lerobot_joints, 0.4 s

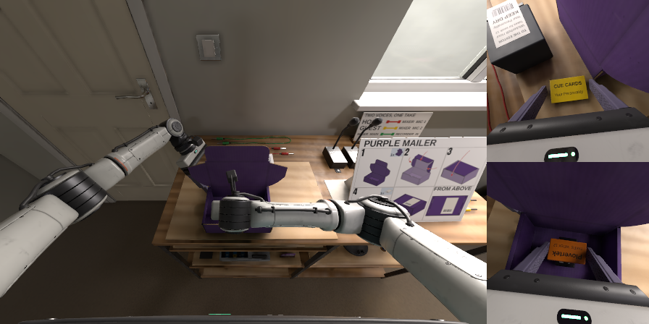R joints 52 11 -85 109 23 -99 88, 422 17 46, 50 0 -87, 0 -100 0, 94. L joints 61 21 -62 47 89 -83 -90, 558 121 27, -16 -47 -87, -95 31 0, 107. Torso joints 383. Base. Head 0 47. Camera 150 0 571, 68 0 -73, 0 -100 0
{"right_j1.pos": 51.9, "right_j2.pos": 11.3, "right_j3.pos": -85.1, "right_j4.pos": 108.7, "right_j5.pos": 23.1, "right_j6.pos": -98.6, "right_j7.pos": 88.4, "right_grip.pos": 74, "left_j1.pos": 61.4, "left_j2.pos": 20.7, "left_j3.pos": -61.6, "left_j4.pos": 47.2, "left_j5.pos": 88.9, "left_j6.pos": -83.2, "left_j7.pos": -90.1, "left_grip.pos": 84, "t1.pos": 382.6, "forward.pos": 0.0, "left.pos": 0.0, "turn_left.pos": 0.0, "pan.pos": 0.1, "tilt.pos": 47.0}

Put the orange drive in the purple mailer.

{"right_j1.pos": 51.9, "right_j2.pos": 11.2, "right_j3.pos": -85.1, "right_j4.pos": 108.7, "right_j5.pos": 23.1, "right_j6.pos": -98.6, "right_j7.pos": 88.4, "right_grip.pos": 92, "left_j1.pos": 61.3, "left_j2.pos": 21.0, "left_j3.pos": -61.5, "left_j4.pos": 47.4, "left_j5.pos": 89.1, "left_j6.pos": -83.2, "left_j7.pos": -90.1, "left_grip.pos": 64, "t1.pos": 382.5, "forward.pos": 0.1, "left.pos": 0.0, "turn_left.pos": 0.0, "pan.pos": 0.0, "tilt.pos": 46.9}
